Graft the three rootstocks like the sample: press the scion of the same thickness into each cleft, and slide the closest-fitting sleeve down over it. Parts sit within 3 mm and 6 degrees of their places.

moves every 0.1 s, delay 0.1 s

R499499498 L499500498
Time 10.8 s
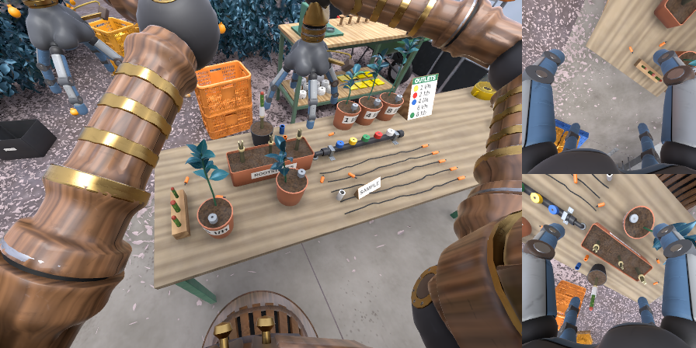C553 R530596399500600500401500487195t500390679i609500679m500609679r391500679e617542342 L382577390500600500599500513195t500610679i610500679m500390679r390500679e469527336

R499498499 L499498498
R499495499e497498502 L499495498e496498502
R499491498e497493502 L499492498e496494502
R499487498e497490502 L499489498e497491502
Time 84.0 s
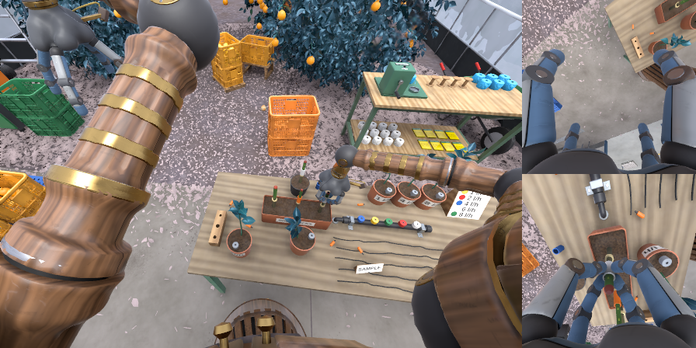C553 R574709377499600501410500456018t500481679i519500679m500519679r481500679e645596311 L382578389500600500599500513195t500610679i610500679m500390679r390500679e469527335

R499511498
R499509498
R499505499
hold
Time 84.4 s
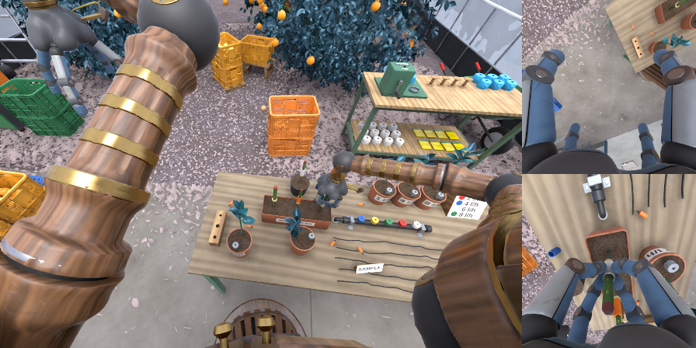C553 R574715377500600501410500456018t500481679i519500679m500519679r481500678e644601311 L382578389500600500599500513195t500610679i610500679m500390679r390500679e469527336

hold
hold
R499500499t500502499i497500499m500497499r502500499
R499497499t500499500i499500500m500499500r500500501
R499489499i501500500m500501500r499500500
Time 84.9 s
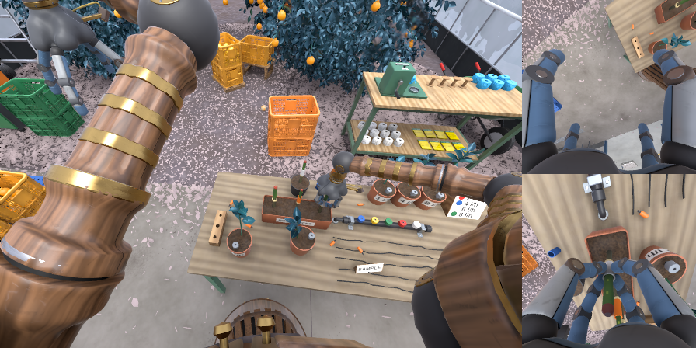C553 R574715377500600502410500456018t500481679i519500679m500519679r481500678e644601311 L382578390500600500599500513195t500610679i610500679m500390679r390500679e469527336

R499479498t500499500i502500500m500502500r499500500
R500466498t500498499i502500499m500502499r498500499
R499457498t500497500i503500500m500503500r497500500e505476504
R499455499t500492500i508500500m500508500r492500500e505472505
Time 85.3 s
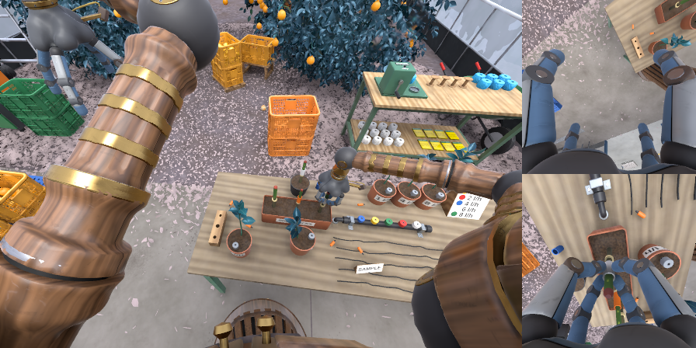C553 R575704377500600502410501456023t500478679i521500679m500521679r479500679e647592310 L382578389500600500599500513195t500610679i610500679m500390679r390500679e469527335

R500458503500499500500t500491500i510500500m500510500r490500500
R503469513500497500500t500493500
R506483524501494499500
R507502533501493499500
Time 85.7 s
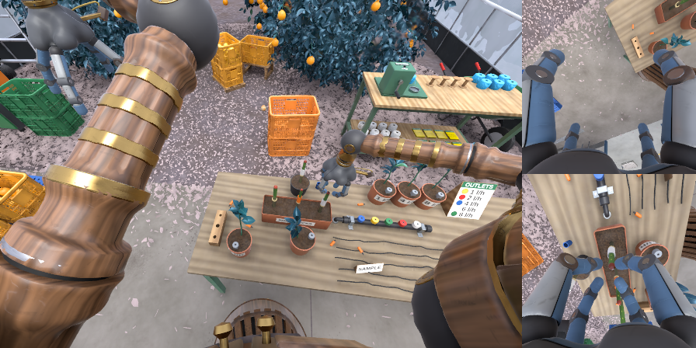C553 R575689380500600502411501454041t500470679i530500679m500530679r470500678e648585312 L382577390500600500599500513195t500610679i610500679m500390679r390500679e469527336

R507518538501493499500
R507529536502494499500e480515522
R506535533503494499500
R505538530503494499500
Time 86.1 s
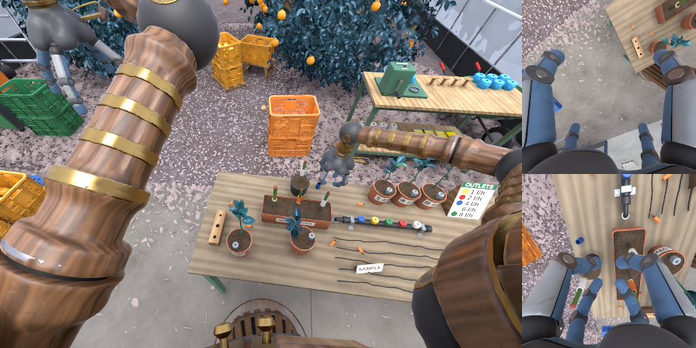C553 R579695396501600504416502445043t500468679i532500679m500531679r468500679e642587319 L382577390500600500599500513195t500610679i610500679m500390679r390500679e469527335

R505539528502494499500
R505540528502494499500
R505541528503495499500e471526518
R504542528503495498500e468525518
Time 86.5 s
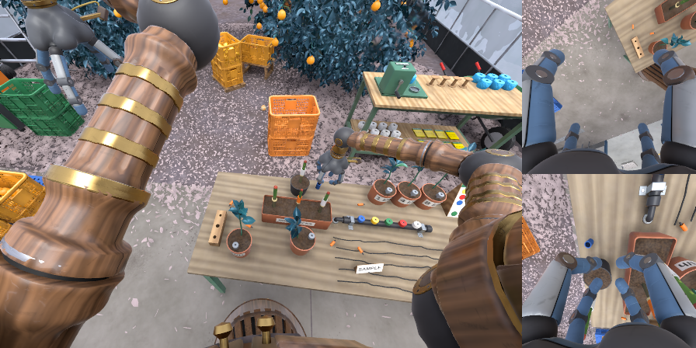C553 R582715412501600505423504437043t500468679i532500679m500531679r468500679e629601328 L382577389500600500599500513195t500610679i610500679m500390679r390500679e469527335

R505541528503494498500e465527518
R504541525503494498500e463528515
R504538521503495498500e462527513
R502532514503496499500e467524510
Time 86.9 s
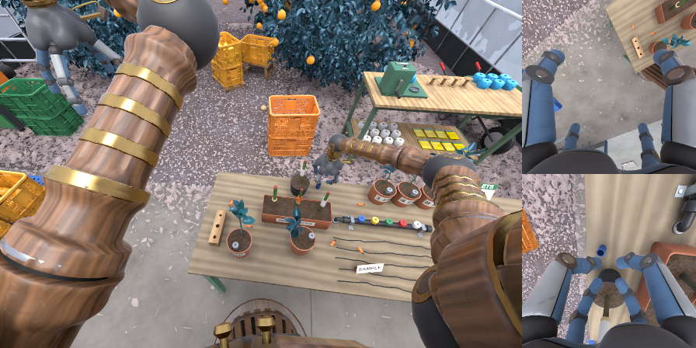C553 R584734424502600508429507430043t500468679i532500679m500531679r468500679e615612334 L382577389500600500599500513195t500610679i610500679m500390679r390500679e469527335

R501524507502497499500
R501513502
hold
hold
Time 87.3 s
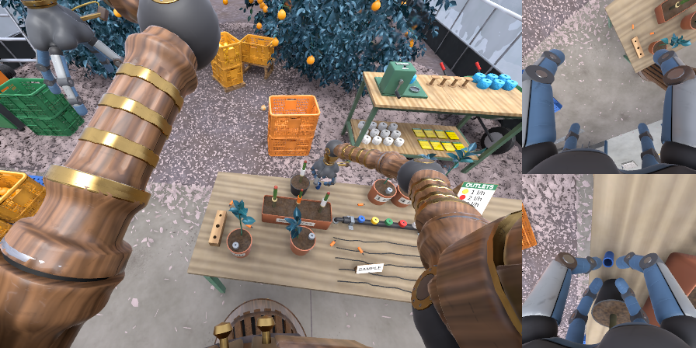C553 R585743427502600509431508428043t500468679i532500679m500531679r468500679e609616335 L382577389500600500599500513195t500610679i610500679m500390679r390500679e469527335

hold
hold
hold
hold
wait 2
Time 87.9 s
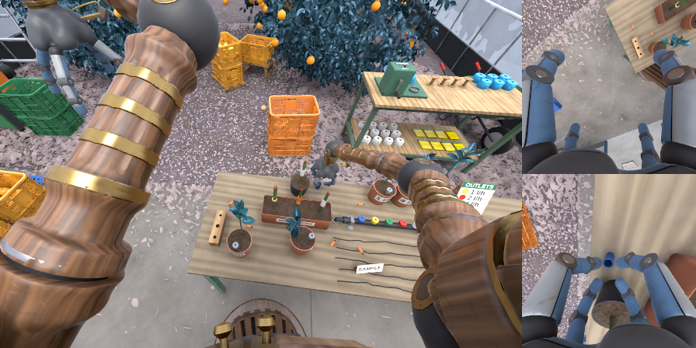C553 R585743428503600509431509428043t500468679i532500679m500531679r468500679e609616335 L382577389500600500599500513195t500610679i610500679m500390679r390500679e469527335

R498497498
R498497499
hold
hold
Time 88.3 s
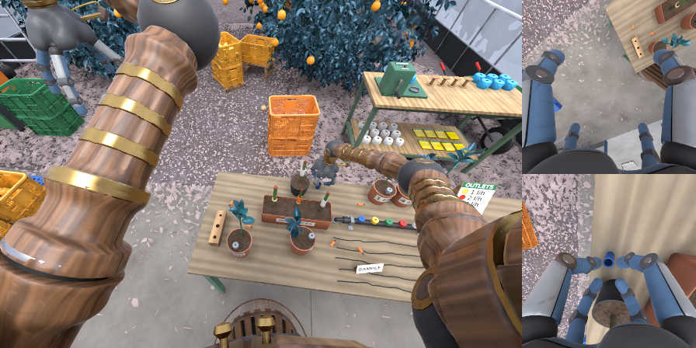C553 R585743428503600509431509428043t500468679i532500679m500531679r468500679e609616336 L382577389500600500599500513195t500610679i610500679m500390679r390500679e469527335

hold
R500509499501500500500
R501520501
R500524501
R500521501
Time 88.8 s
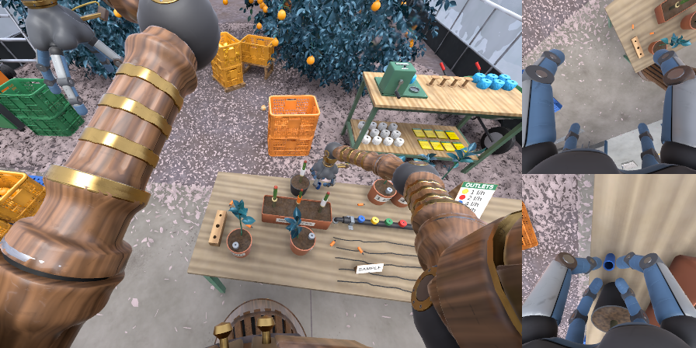C553 R585749429502599510431509428043t500468679i532500679m500531679r468500679e603621336 L382577389500600500599500513195t500610679i610500679m500390679r390500679e469527335

R499517499
R499512498
R500505499
R500500498
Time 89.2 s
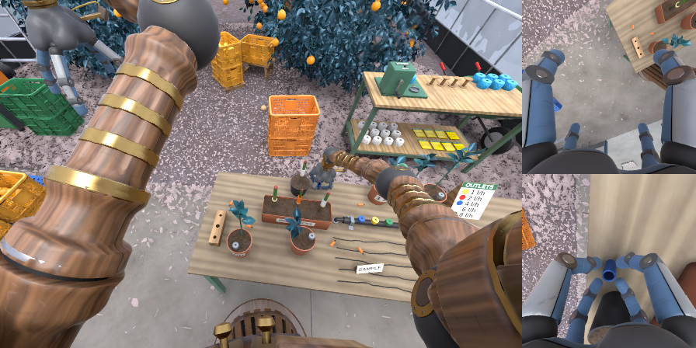C553 R586756429502599510431509428043t500468679i532500679m500531679r468500679e596626336 L382577389500600500599500513195t500610679i610500679m500390679r390500679e469527335

hold
Rt500503500i497500500m500497500r502500500
Rt500505500i495500500m500495500r505500500
Rt500505500i495500500m500495500
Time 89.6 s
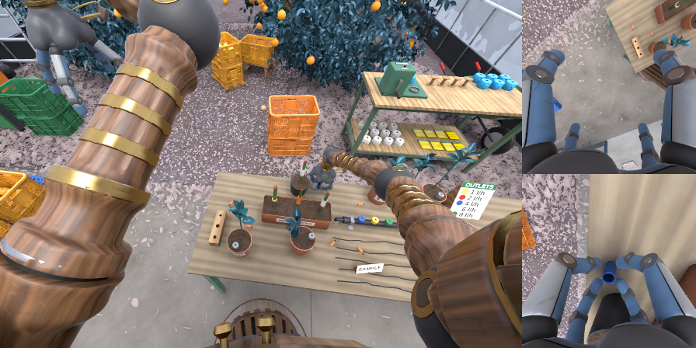C553 R586757429502599510431509428040t500470679i530500679m500530679r469500679e596626337 L382577389500600500599500513195t500610679i610500679m500390679r390500679e469527335

Rt500505500i495500500m500495500r505500500
Rt500505500i495500500m500495500r505500500
Rt500505500i495500500m500495500r505500500
Rt500505500i494500500m500495500r505500500
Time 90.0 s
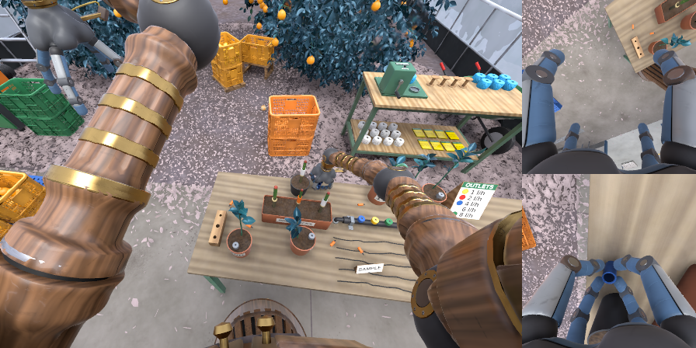C553 R586757429503599510431509428028t500477679i524500679m500524679r475500679e596626336 L382577389500600500599500513195t500610679i610500679m500390679r390500679e469527335

Rt500505500i494500500m500495500r505500500
Rt500501500i497500500m500499500r505500500
Rt500502499i497500499m500497499r502500499
Rt500507496i489500494m500489494r509500495
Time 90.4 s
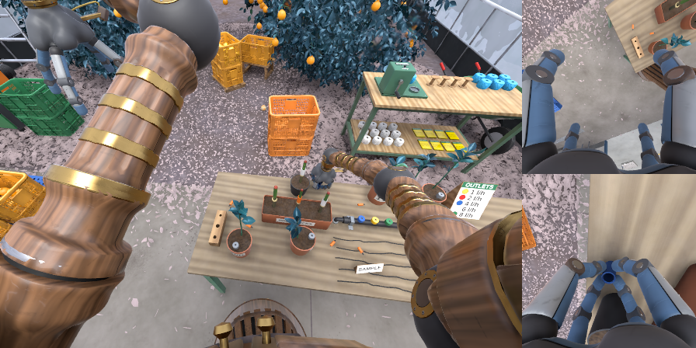C553 R586756429503599510431509428023t500479680i521500680m500522680r479500680e596626337 L382577389500600500599500513195t500610679i610500679m500390679r390500679e469527335

Rt500513493i481500489m500481489r517500490
R499496498t500516491i476500486m500476486r522500487
R499488497t500513493i480500489m501481489r518500490
R498478496t500511494i484500491m501484491r514500492e514487502
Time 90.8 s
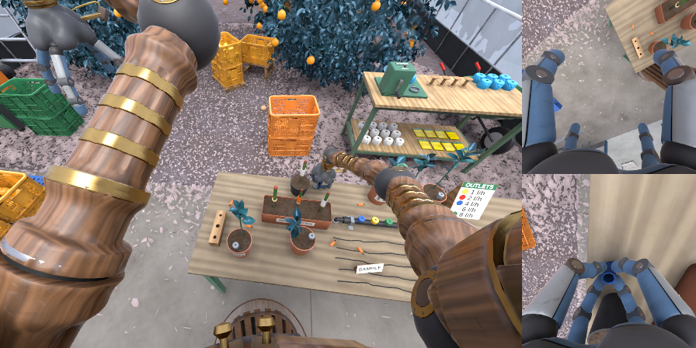C553 R586756429503599510431509428019t500481679i519500679m500520679r481500678e597626336 L382577389500600500599500513195t500610679i610500679m500390679r390500679e469527335

R498473495e517483502
R499473496i483500490m501483491r516500491e514485502
R499482497t500513493i480500489m500481489r518500490
Rt500514492i478501487m500479488r520500489
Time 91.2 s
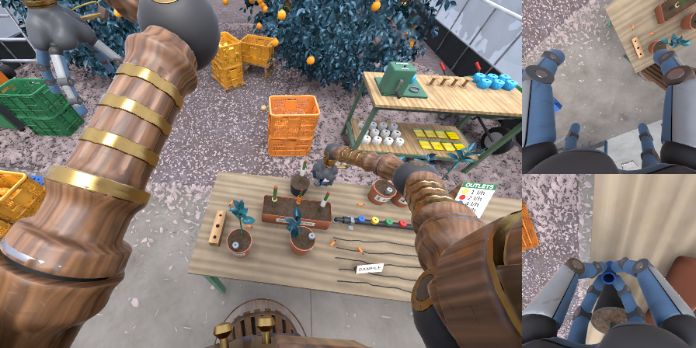C553 R585745428503599511431510428020t500481679i520499679m500520679r481500678e608617336 L382577389500600500599500513195t500610679i610500679m500390679r390500679e469527335

Rt500513493i480501489m500481489r517500490
Rt500511494i484500491m501484491r514500492
R499497497t500509495i485500492m501486492r513500493
R496488490t500507496i488500494m501488494r510500495
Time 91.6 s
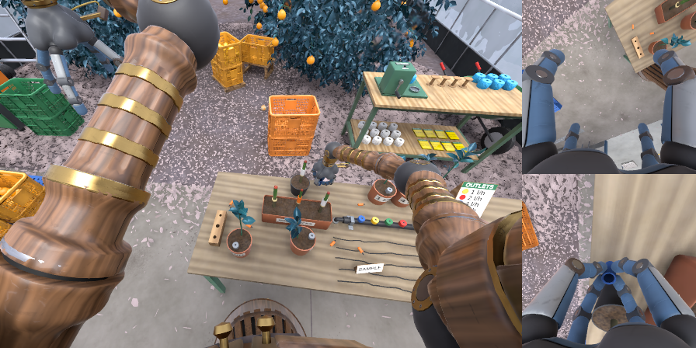C553 R585745428503599510431509428020t500481679i520500679m500520679r480500678e608617336 L382577389500600500599500513195t500610679i610500679m500390679r390500679e469527335

R493477483t500506497i490500495m501490495r508500496
R489468476i491500495m501491496r507500496
R487463472499500500500e525477493
R486460470t500506497e523475495
